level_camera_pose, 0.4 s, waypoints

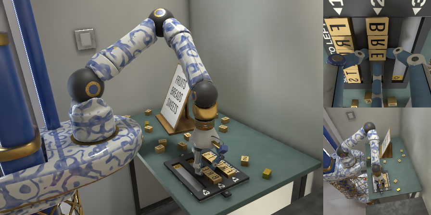R 100 492 700, -2 100 2, -100 -3 5, 29, tips 0 -24 146, 22 13 147, -15 9 145. Base. Camera 523, -3 36 93, 100 8 0
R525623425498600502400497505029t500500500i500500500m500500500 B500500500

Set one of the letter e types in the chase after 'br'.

R525623425497600502400497505032t500498500i502501500m499501500
